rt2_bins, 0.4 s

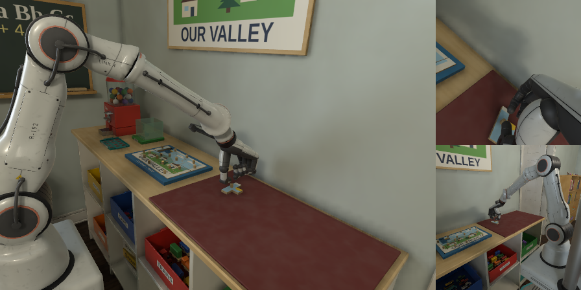R 669 -45 40, 0 0 -100, 99 12 0, 8, tips 25 45 155, 25 88 156, 9 61 105, -14 57 94, -30 55 84. Base. Camera 50 -639 479, 63 70 -33, 75 -65 5

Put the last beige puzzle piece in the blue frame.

0 128 128 110 128 128 128 245 128 130 128 128 126 128 128 128 128 128 128 128 128 128 128 128 128 128
